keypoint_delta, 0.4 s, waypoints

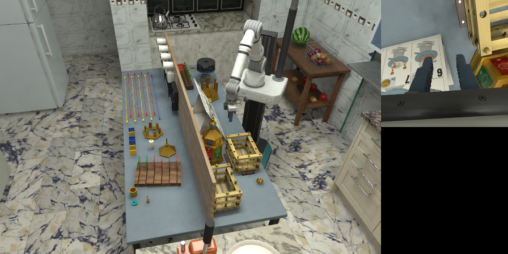R 257 1163 1486, 2 100 -1, 4 -1 -100, 33. Base. Camera 1369, 0 64 77, 100 0 0

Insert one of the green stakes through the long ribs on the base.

R448483640517499498487500502 B500500500
